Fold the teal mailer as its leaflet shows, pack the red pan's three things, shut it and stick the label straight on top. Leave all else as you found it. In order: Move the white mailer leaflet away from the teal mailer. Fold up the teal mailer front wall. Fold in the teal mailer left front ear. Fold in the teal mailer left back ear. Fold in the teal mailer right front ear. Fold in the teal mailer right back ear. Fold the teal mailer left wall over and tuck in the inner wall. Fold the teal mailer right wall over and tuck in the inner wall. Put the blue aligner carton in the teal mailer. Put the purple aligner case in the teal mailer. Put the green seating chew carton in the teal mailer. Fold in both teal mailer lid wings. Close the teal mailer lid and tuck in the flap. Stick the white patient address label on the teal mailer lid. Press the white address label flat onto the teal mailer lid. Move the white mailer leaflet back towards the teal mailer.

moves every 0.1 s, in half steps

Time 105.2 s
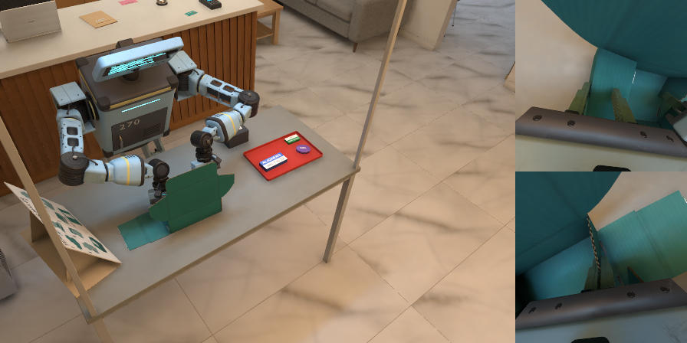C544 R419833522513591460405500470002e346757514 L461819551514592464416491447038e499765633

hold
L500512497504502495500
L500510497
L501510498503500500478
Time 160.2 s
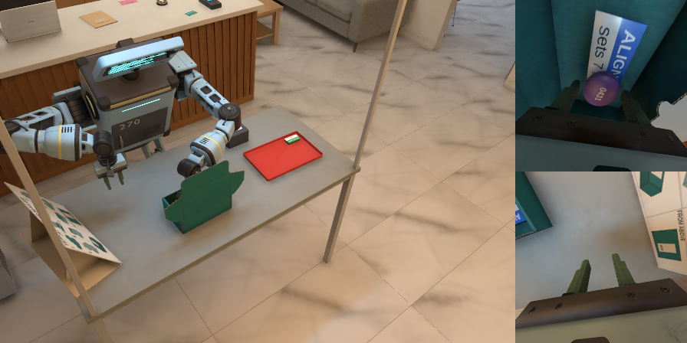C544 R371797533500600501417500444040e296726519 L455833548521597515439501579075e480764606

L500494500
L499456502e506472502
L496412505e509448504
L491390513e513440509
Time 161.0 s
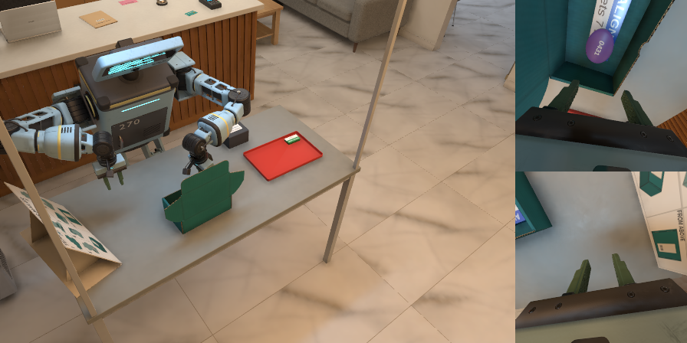C544 R370797533500600501417501444040e296726519 L461810561518597515429502570078e490751616

L581512586494466501500
L578512586494466501500
L577512585494468501503e546502610
L580512585496468502500e536500610
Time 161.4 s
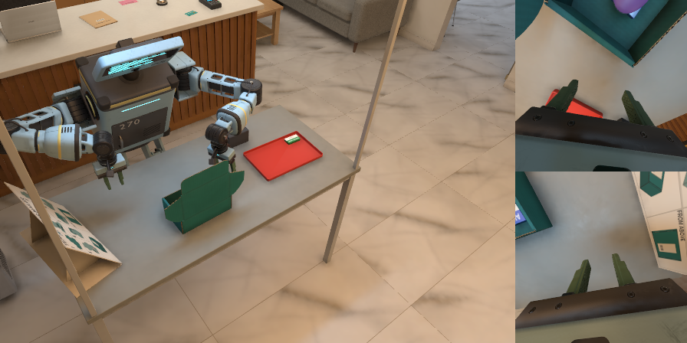C544 R370797533500600501417501444040e296726519 L479813580513598514414504551081e502753639

L580512585496468502500e528502612
L580512585494468501500
L580512585494468501503
L580510585494466501500
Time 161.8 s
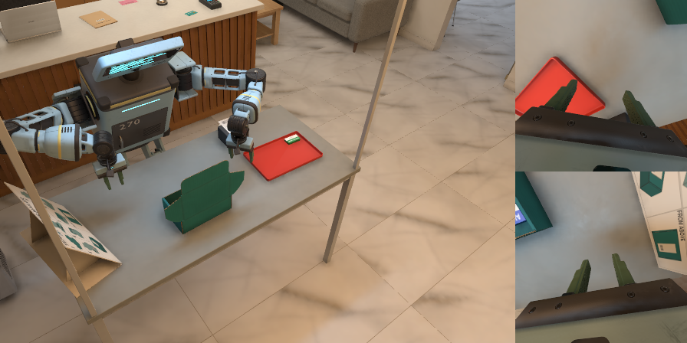C544 R371797533500600501417501444040e296726519 L496816599509599513404505528084e507754664

L578512583494468501500
L579512582494468501500
L581510583494468501503
L580510585494468501500
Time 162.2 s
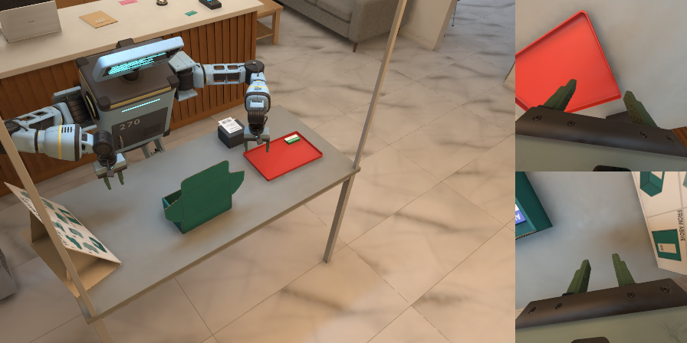C544 R371797533500600501417501444040e296726519 L511818614505599510400505507087e505756686

L580512585494468501500
L579512582493468503500
L579512582493468503503
L579510582493468500500
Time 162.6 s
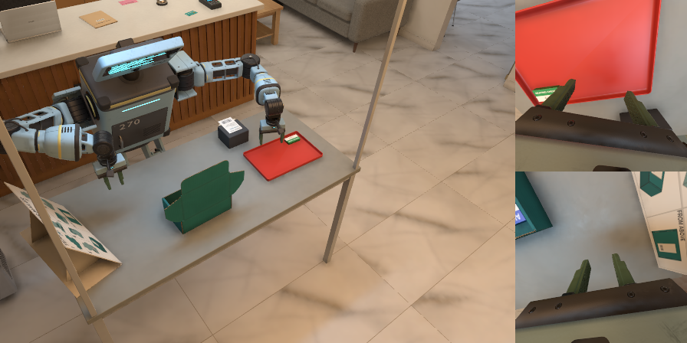C544 R371797533500600501417501444040e296726519 L531821635501600506402503479090e500756701

L581510583493466500500
L581512583494468501500
L581512583494468501504
L581510583494468501500
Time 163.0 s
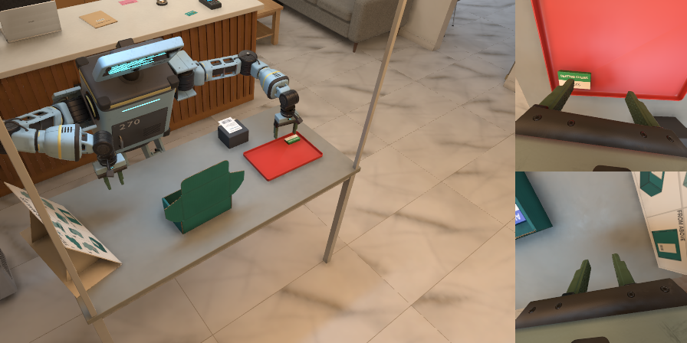C544 R371797533500600501417500444040e296726519 L546823651500600502409501459094e496755708

L575510577496470499500
L546508548497482498500
L515502516498494499500
hold
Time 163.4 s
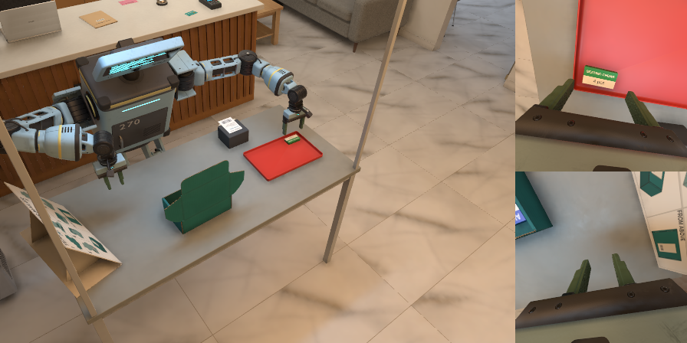C544 R371797533500600501417500444040e296726519 L557824662500600499416499446094e496755708

hold
hold
hold
L500530497
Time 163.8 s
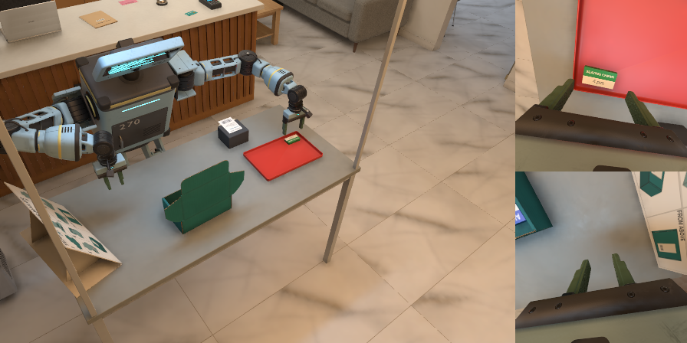C544 R371797533500600501417500444040e296726519 L557825662500600499416500446094e496755708

L501560496
L500568497
L500560497
L500540500
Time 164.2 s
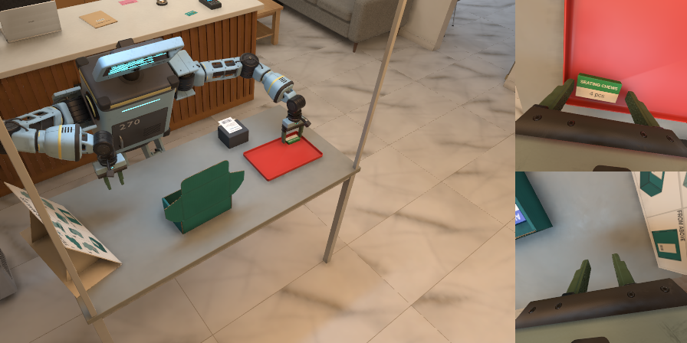C544 R371797533500600501417500444040e296726519 L556838661500600500416500446094e497758705

L500520500
hold
hold
L500502500500500500496
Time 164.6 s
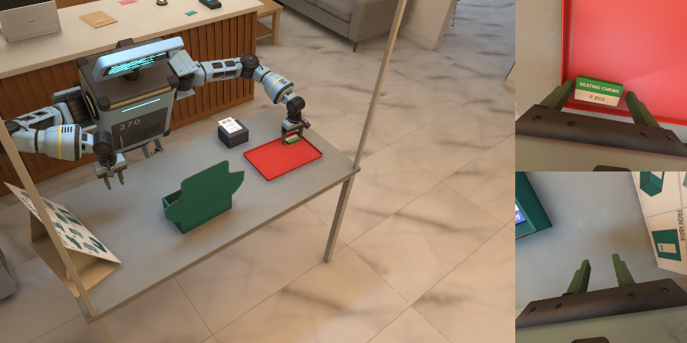C544 R371797533500600501417500444040e296726519 L556840661500600500416500446094e498758705

hold
L500500500499500502496
hold
L500502500500500500496
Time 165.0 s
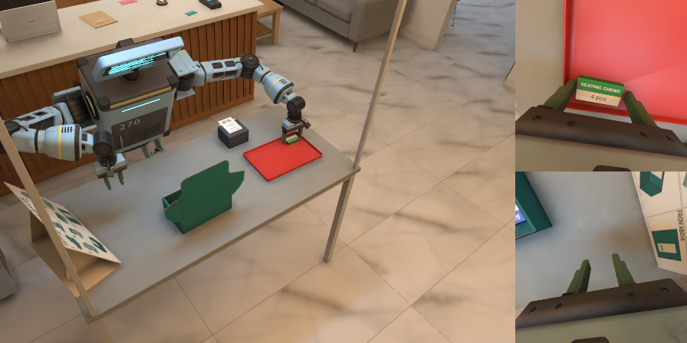C544 R371797533500600501417500444040e296726519 L557839662500600499416500446083e498758705

hold
L498500499500500500496
hold
L500500500499500502496
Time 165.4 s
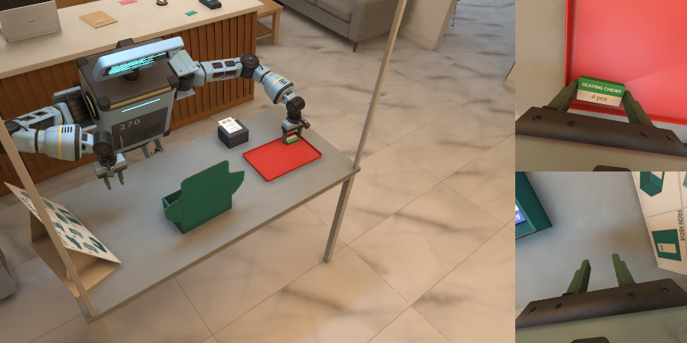C544 R371797533500600501417500444040e296726519 L556840661500600500416500446075e498758705

hold
L500502500500500500496
hold
hold
L500500500500502500496
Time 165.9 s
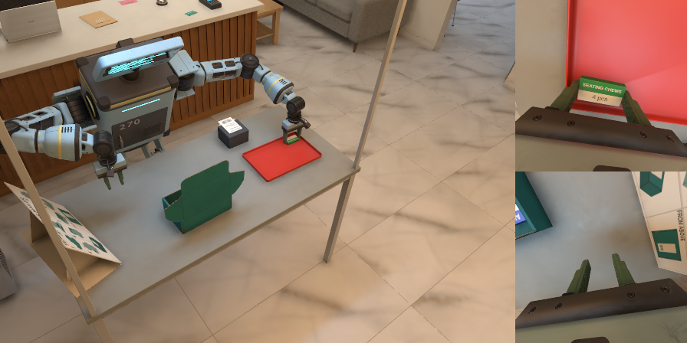C544 R371797533500600501417500444040e296726519 L556840661500600500416500446074e498758705

hold
hold
L500448500500500500506
L500396500
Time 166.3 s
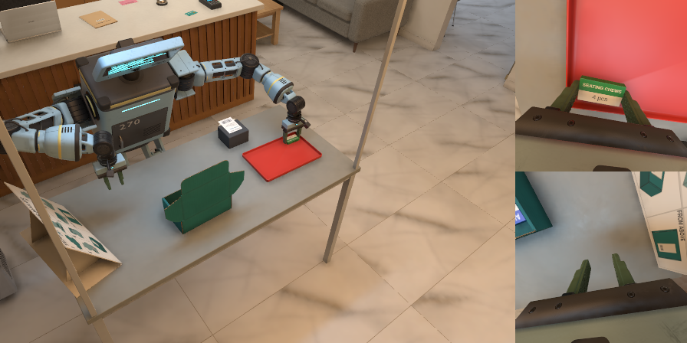C544 R371797533500600501417500444040e296726519 L556836661500600499415500447074e497757706

L495380496
L484394488502502501500
L469416471502510501500
L454440454500518500500
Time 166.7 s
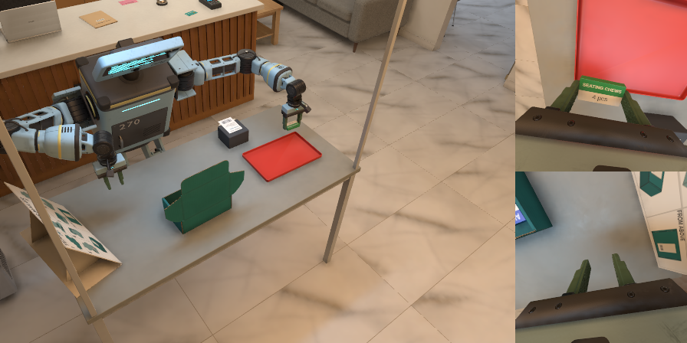C544 R371797533500600501417500444040e296726519 L553813658500600500414500449074e495754709

L436466434500526500500
L421486421500530500500
L416496412502530501500
L412500410500530503500
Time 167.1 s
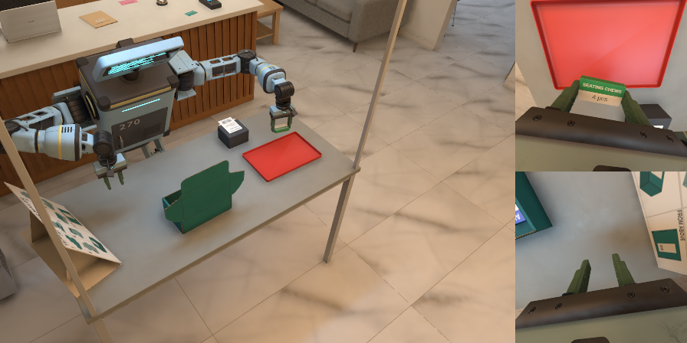C544 R370797533500600501417500444040e296726519 L537808642501600500405501468074e496754707

L412500410499532502500
L411500411499532502500e523500458
L413500412500532500500
L414498411500530500500
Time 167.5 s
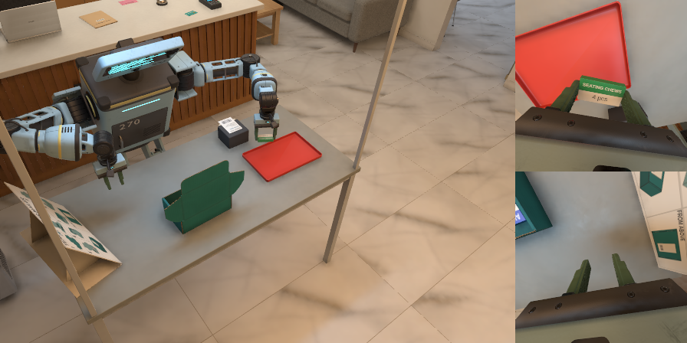C544 R371797533500600501417500444040e296726519 L518808622500600500400500492074e501755698

L414500411500530500500
L414500411499532502500
L414500411499532502500
L411500411500530500500e515504400
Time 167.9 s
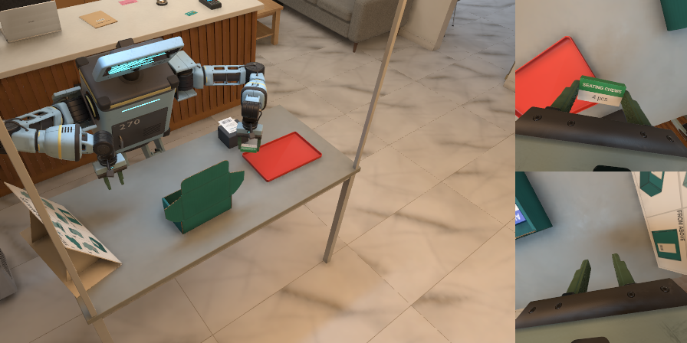C544 R371797533500600501417500444040e296726519 L499808603500600500401500515074e506757680

L412498410500530500500e509500395
L414498411500532500500e501502392
L414500411500532500500e494504389
L414502411500530500500e485504388
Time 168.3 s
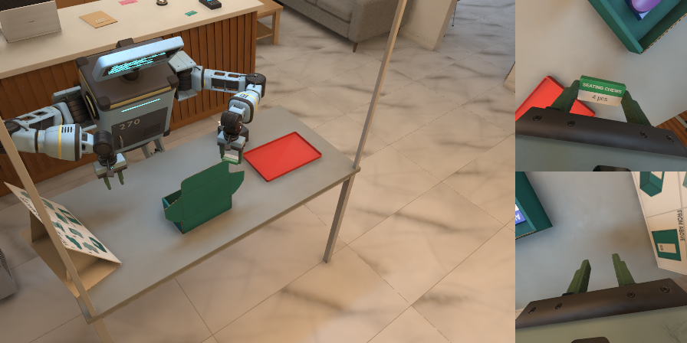C544 R371797533500600501417500444040e296726519 L480808583500600500407500538074e506757656

L414498411497530500500e475502388
L412498410497532500500e466500389
L413500412500532500500
L414498411500530500500
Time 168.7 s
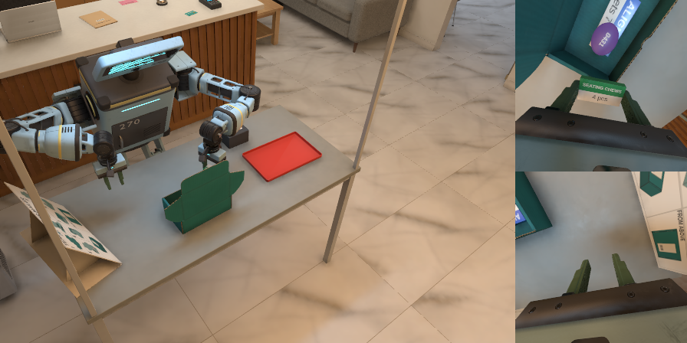C544 R371797533500600501417500444040e296726519 L461808564500600500419500559074e499757631

L414500411499530502500
L413502412497530500500
L423512419498528499500e434498418
L435520433498524499500
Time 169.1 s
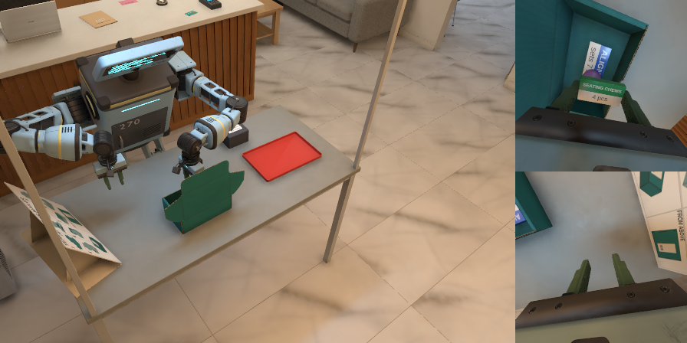C544 R371797533500600501417500444040e296726519 L443809545500600500434500575074e484758610

L462516460
L489506487499504502500
hold
hold
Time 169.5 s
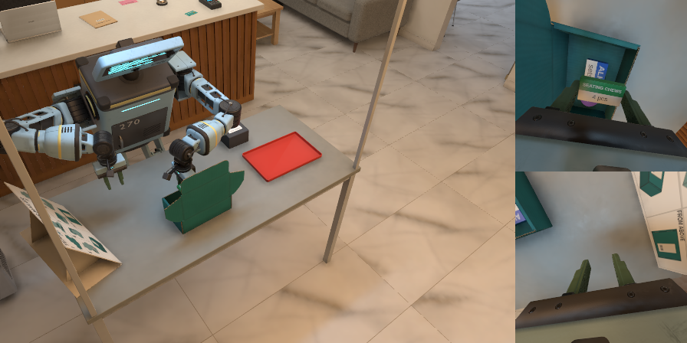C544 R371797533500600501417500444040e296726519 L438811540499600500439500579074e480758605

L500500500
hold
L504516495
L511544488
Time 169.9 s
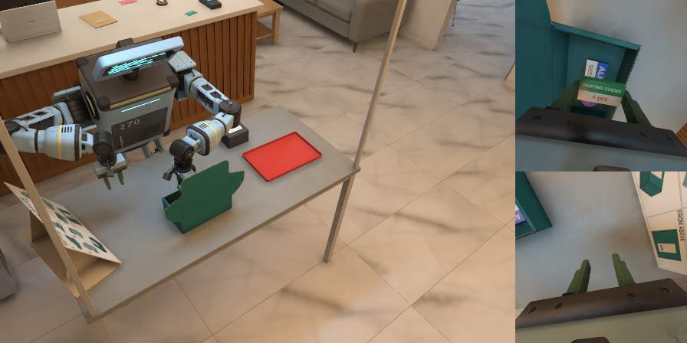C544 R370797533500600501417500444040e296726519 L438812540499600500439500579074e480759605

L513564485
L511568485
L507564490
L504560495
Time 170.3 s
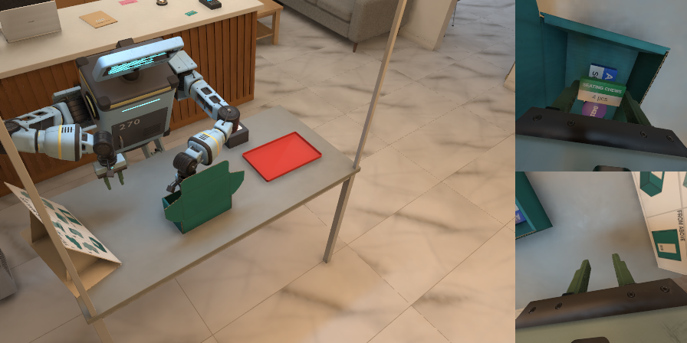C544 R371797533500600501417500444040e296726519 L440826537499600500439500579074e478767605

L501550498e496518499
L500530500
L500514500498500499518
hold
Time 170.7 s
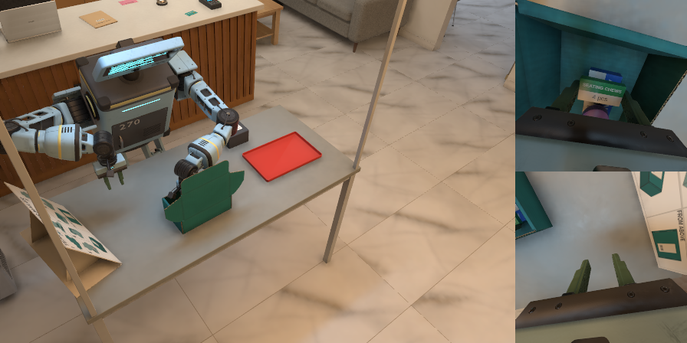C544 R371797533500600501417500444040e296726519 L440834537500600499439500579079e477770605

hold
hold
L500474500
L499432502
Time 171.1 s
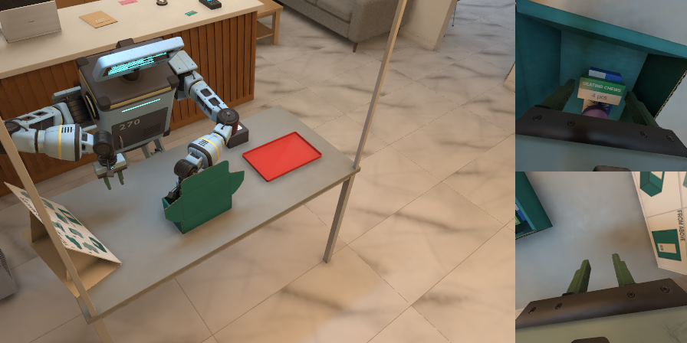C544 R371797533500600501417500444040e296726519 L440832537500600499439500579092e477769605

L494398508
L486388519
L499398536502500501496e524446518
L529422558e547458544
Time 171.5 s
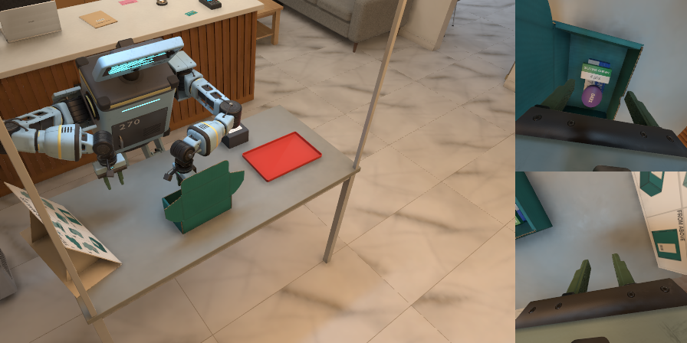C544 R370797533500600501417501444040e296726519 L439810541500600499439501579088e481758606

R521492491500520500500 L555438571500500503496e561472566
R555474475502556501500 L562444574501500506500e561478576
R580462464503582502500 L565440567499500504496
R587462462503590502500 L571444559499500504500
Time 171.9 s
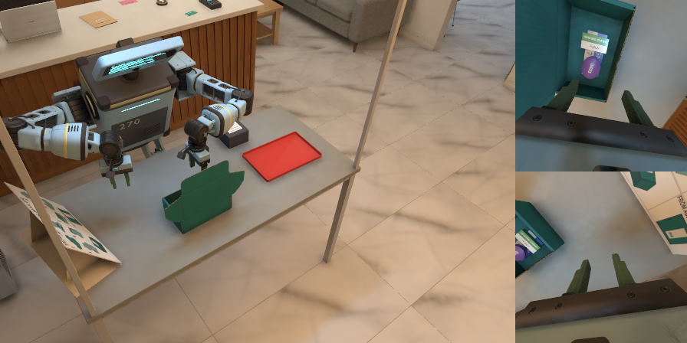C544 R380792528500600502403500477040e305722518 L452796556497600498438500579080e494752622

R587462462504590501500e583466505 L576444548501500506496
R587462462503590500500e579466510 L582442537
R588460460503590500503e578474512 L584444526500500503496
R586462459503588500500e578478515 L587450513499500504500
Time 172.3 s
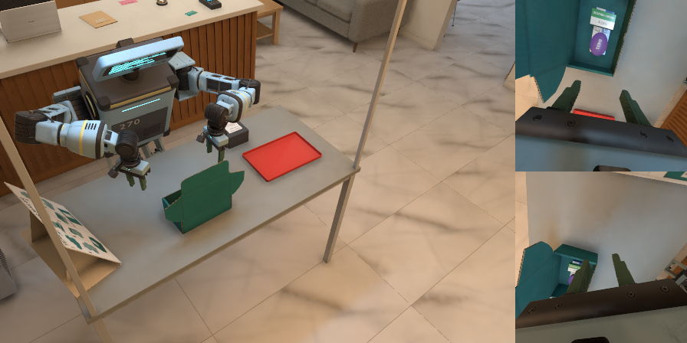C544 R397785521500600504406499535040e323715519 L467785563494600498438498579072e500748635

R587470454503588500500e584486516 L583466491499500504496
R592482448503584500500e589498517 L577486465500500503500
R593498439503578500500 L568506443500500503496
R592510434502572497500 L560520427
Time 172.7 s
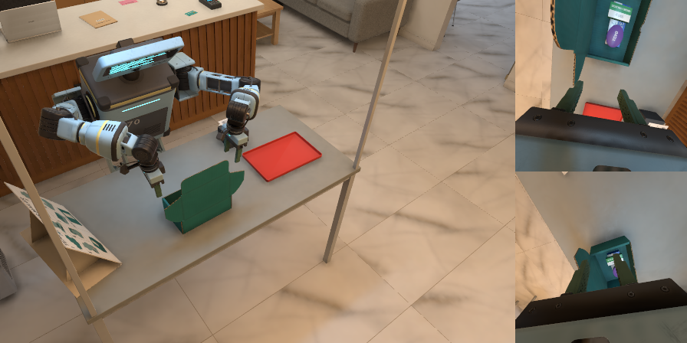C544 R420779509503600506453496588043e343715523 L486780558490600498439496579064e499746633

R577516442500558497500 L546524432500500500496
R541510468498530499500 L525514462498500499500
R509504491498508499500 L505504489498500499496
R497500500
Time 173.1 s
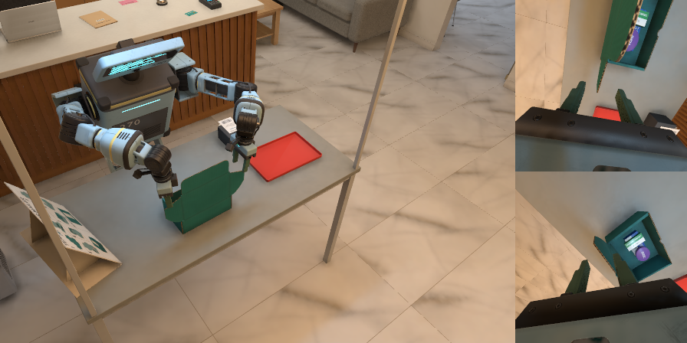C544 R430782501505600505478496598043e354720525 L493783549490599498439495579056e496747625

L497500500498500499496
hold
L501502498500500500496
hold
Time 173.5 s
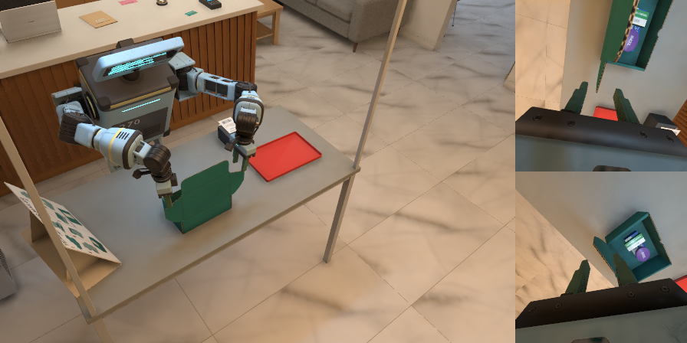C544 R430782501506600505478496597043e354720525 L492783549490599498439496579048e496747625

L500500500500500500496
R498498499 L500500500
R498498499
hold
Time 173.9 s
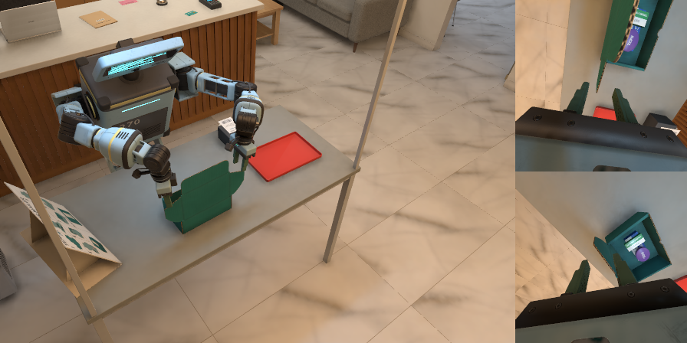C544 R430781501506600505478496597043e354720525 L492783549490599498439496579044e496747625

hold
R499522502 L497524500e503504502
R499546504 L496546499
R498560506 L497558498501498498500
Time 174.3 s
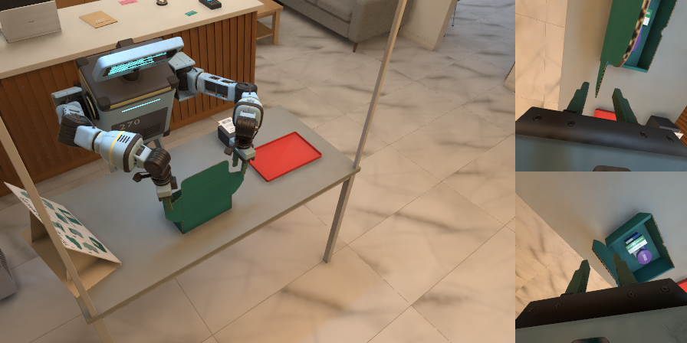C544 R429788502506600505478496597043e354722524 L492789549490600498439496579044e496749626

R498554506501500498479 L497552498500498497478
R497532508 L497532500500500500500
R496510509498500499460e494492501 L499510502500500500465
R495498511498500499472
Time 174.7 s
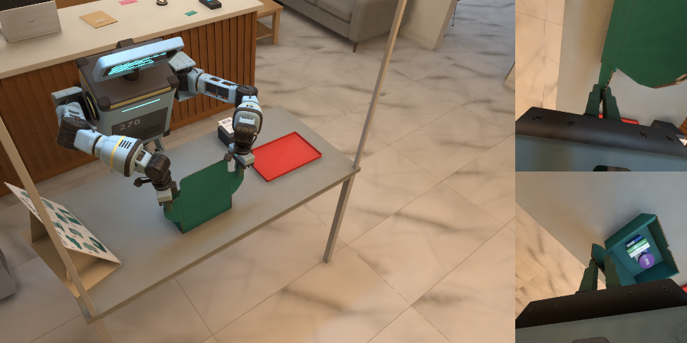C544 R429793504507600505478497597007e353723522 L491795549491600498438496578003e497752627

R493498513500504500500 L499500502500496500500
R490500517499520502500 L493500510500474500500
R489500529499538502500 L486500517501450498500
R492500531497546500500e487486501 L482500519501438498500
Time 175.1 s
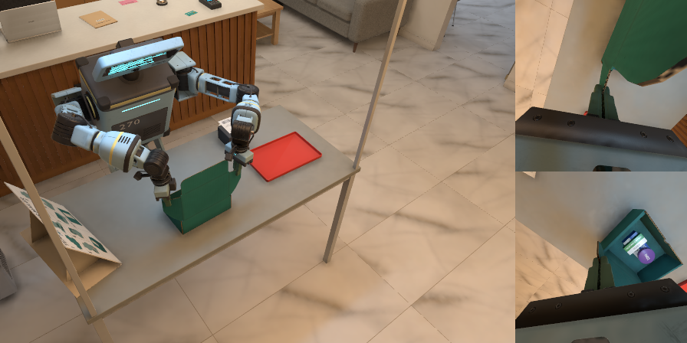C544 R427793509507600503496497600001e350720523 L489795551493600495421497561002e498753629

R498500526497548500500 L478500516501436498500
R502500521500548500500 L476500512501436498500e507494515
R504500518500548500500e503496502 L476500510502436501500
R506500519499548502500e505498504 L475500507502436501500
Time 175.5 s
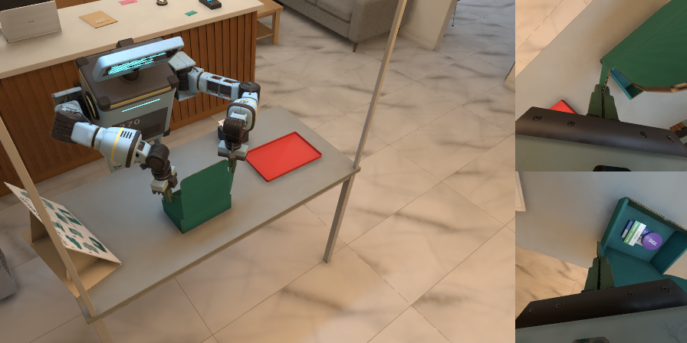C544 R427793513507600499531499595001e349718524 L484795554498600493402499518002e500752633

R506500519498546499500 L473500503500436500500
R507500517498546499500 L473502500500436500500
R510500517500548500500e513498507 L475502497500436500500
R511500515500548500500e514502505 L475502494502436501500
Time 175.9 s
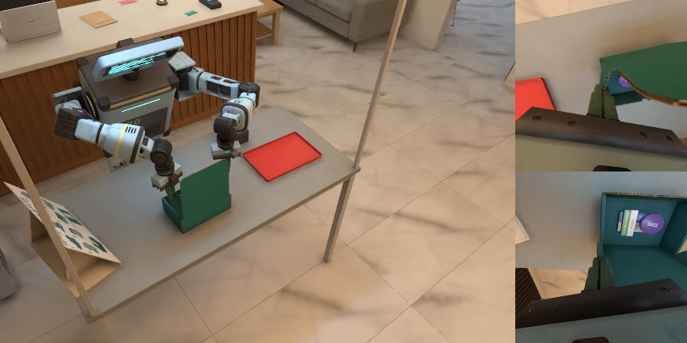C544 R429793517506600495562500578001e351716525 L479795553503600492405500470002e499752631

R512500514500548500500 L474502491502436501500
R513500512498546499500 L477502488500436500500
R511502513495544496500e513494509 L480504490496440499500
R500512517487528488500e487494498 L479512505484462491500
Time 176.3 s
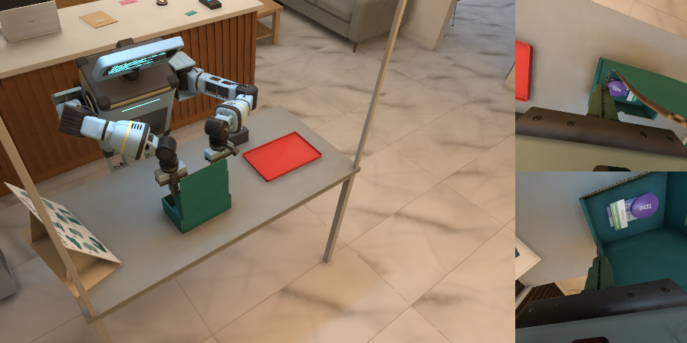C544 R431794520506599490584500554001e355715528 L474795551509599491427500432002e497752627

R485520524474510478500e464486491 L480522520474486481500
R476526530469502475500e462492487 L479530529468498477500
R477530528467500474500e472502487 L481534530466500475500
R480534525466500475500e486516485 L483538527467498474500
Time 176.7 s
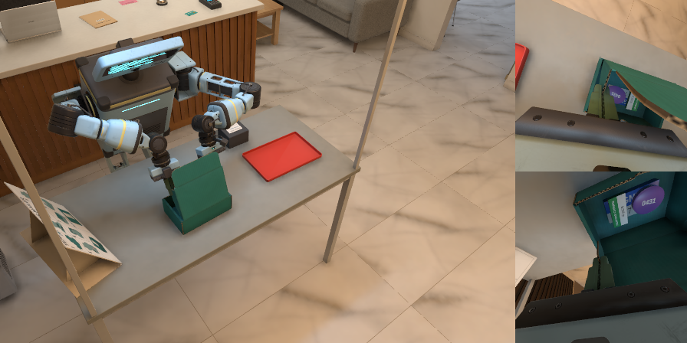C544 R427799526526590465584497554001e348713526 L469800557528590467427497431002e501754635

R480536525466502475500e500534480 L484540525467498474500
R482538522467502474500 L485542524466500475500
R484540518467500474500 L486544522467500474500
R488538516470500476500 L489542519470498476500
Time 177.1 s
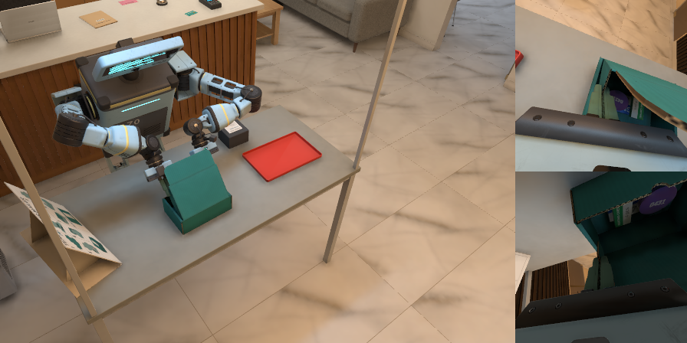C544 R423807531543570444583494555001e351720523 L465808561545570445426494433002e502762639

R492534511474502478500 L492540514472498480500e494544501
R494532508475502480500 L496538509474500481500e491540499
R495530506478500482500 L497536508478500482500e491538496
R496518505488500489500e520540497 L498524506487498491500e494524498
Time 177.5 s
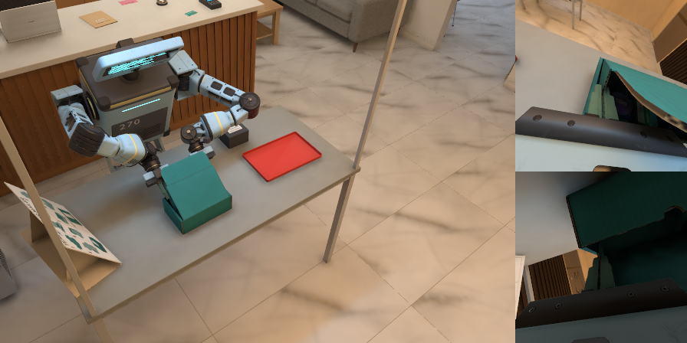C544 R422814532552551432582492556001e361731524 L464814563554551433425492434002e500770639

R499506502
R500500500502500501500
hold
hold
R500500497502500501513 L502506501503502500513
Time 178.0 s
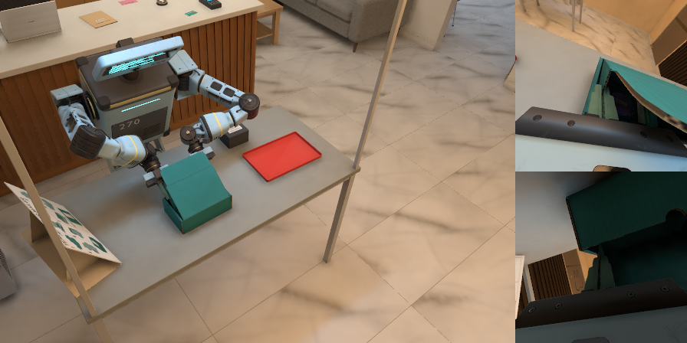C544 R422814533552551431582492556001e361733523 L464814563554550433426491434002e500771638

R500500497500498503528 L504504501504502498528
R502498497499498504500 L507502497504502498500
R498496499501498506510 L502496501507504500511
R482486519512496514500 L484484525519506508500
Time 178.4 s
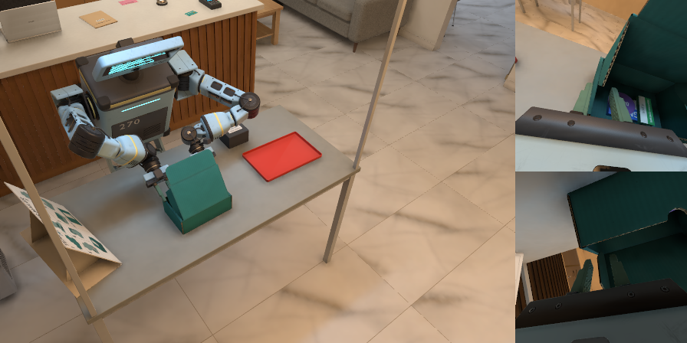C544 R422813532552552432582494557032e361732523 L464815563553552433424494435032e500770639

R460476538525494523500 L464468546534510515494
R441472527535492520500e412442481 L456440540545532503500e512426501
R431478500541492512500e364462466 L455416522551556487493e508396499
R439480468544492507500e329480463 L457404511552568479500
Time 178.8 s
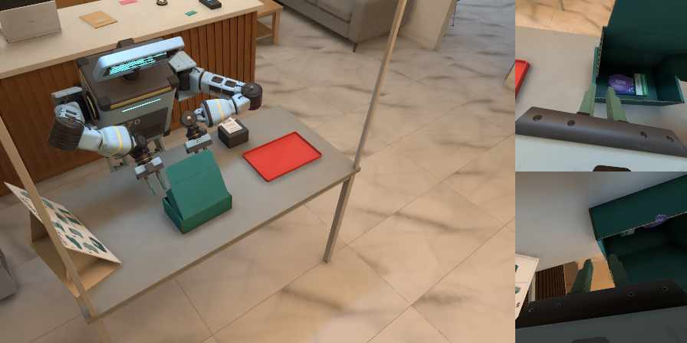C544 R411808536547572449579491560032e342722519 L457803571538572442412511455020e503756640

R460478446546490504500e327496476 L458404507552570479494
R488482435546490498500 L463418500548562481500
R511484429542492496500e415512498 L469428492540556482500
R528494427540490496507e454532492 L470440483535554479495
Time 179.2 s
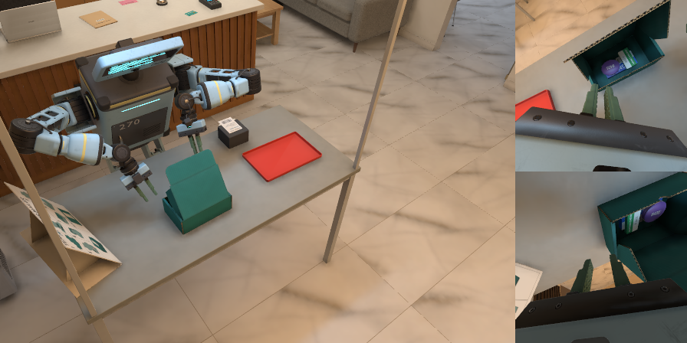C544 R407804523549585479575471559032e314723516 L448785571526585454405532507014e500737638

R547504428537488493500e487562481 L470444466527554470500
R559514429537488493508e511590471 L469448451520554462494
R560522435536486491500e530596475 L471454442516554460500
R559524442536486491500e544588483 L471458437514552461500
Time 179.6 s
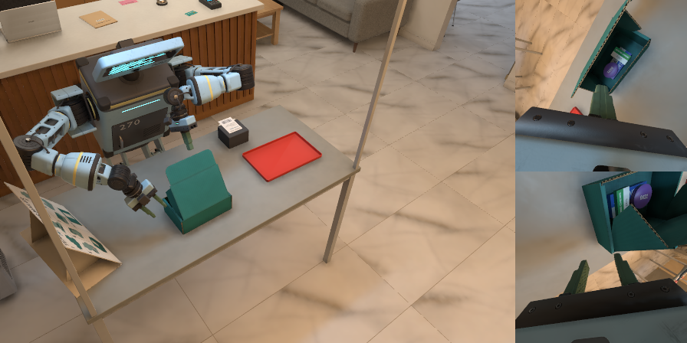C544 R419806508554584508568451554046e315740511 L442773561530586458427549548000e491726626

R563524450534486490503 L474464444513548465500
R571536470534486490500 L485480467508528479500
R579548493533486489500
R584558524529486487500
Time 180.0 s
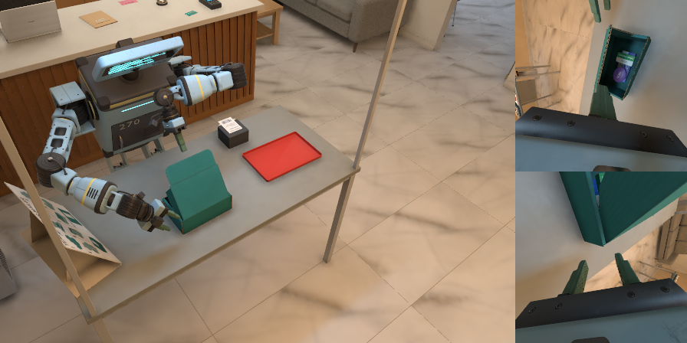C544 R434814501558574535559433546049e332758511 L438768554535583456449556565000e484721619

R582564547525488486500 L502500501499500502500
R581568559522488486500
R572562554521490488500
R543538536
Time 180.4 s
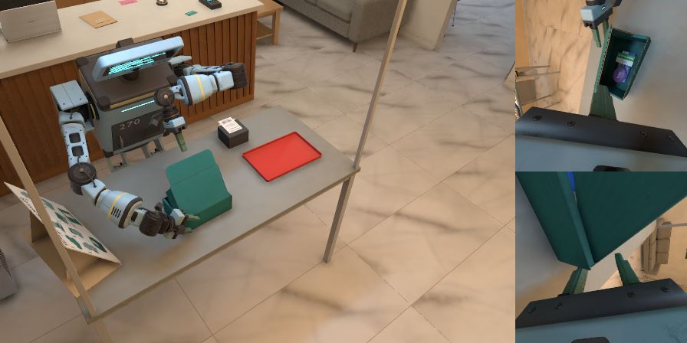C544 R451827512560560553547420537049e352775519 L438768554535583456449556565000e484722620

R515512511502500497500
hold
R498500499500500500500
R500500500
